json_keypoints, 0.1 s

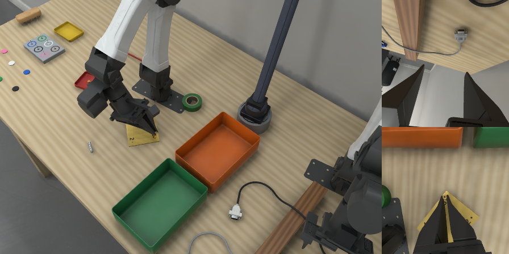R 215 -210 43, -9 40 -91, 100 7 -7, 7. L 324 305 126, 58 -2 -81, -2 100 -3, 75. Camera 660 209 856, -50 -33 -80, -54 84 -1
{"right": {"points": [226.3, -258.4, 152.1, 201.8, -211.4, 43.6, 228.4, -209.5, 41.7]}, "left": {"points": [254.1, 306.9, 223.6, 323.2, 352.5, 124.6, 325.0, 257.5, 127.8]}}

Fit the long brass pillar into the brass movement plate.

{"right": {"points": [226.9, -257.1, 151.7, 205.4, -209.7, 43.1, 225.3, -208.4, 41.6]}, "left": {"points": [254.1, 306.9, 223.6, 323.3, 352.4, 124.6, 325.0, 257.5, 127.7]}}
